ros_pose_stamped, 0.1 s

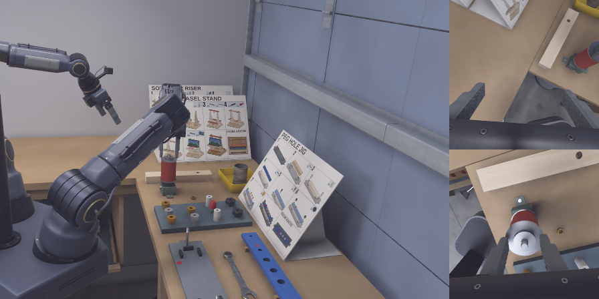R 591 -29 154, -1 0 -100, 67 -75 0, 44. L 515 196 259, 48 -14 -86, -27 -96 0, 110. Base. Camera -580 -1051 747, 78 52 -34, 58 -81 7
right_pose: {position: {x: 0.5909, y: -0.0292, z: 0.1538}, orientation: {x: -0.934, y: -0.356, z: 0.003, w: 0.001}}
right_gripper: {position: 0.0438}
left_pose: {position: {x: 0.5145, y: 0.1964, z: 0.2586}, orientation: {x: 0.957, y: -0.129, z: 0.257, w: 0.037}}
left_gripper: {position: 0.1099}
base: {forward: 0.0000, left: 0.0000, turn_left: 0.000}

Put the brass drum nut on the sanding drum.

right_pose: {position: {x: 0.5921, y: -0.0343, z: 0.1761}, orientation: {x: -0.923, y: -0.385, z: -0.001, w: 0.002}}
left_pose: {position: {x: 0.5144, y: 0.1965, z: 0.2586}, orientation: {x: 0.957, y: -0.129, z: 0.257, w: 0.037}}
base: {forward: -0.0001, left: -0.0001, turn_left: 0.000}
